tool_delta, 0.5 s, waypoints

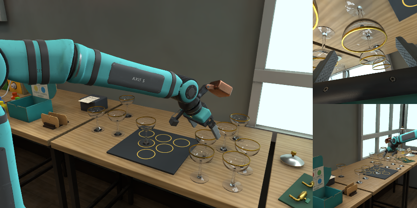R 188 407 829, 46 82 33, -58 0 82, 110. Camera 540, 0 34 94, 100 -1 0

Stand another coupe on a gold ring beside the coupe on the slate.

R506501529
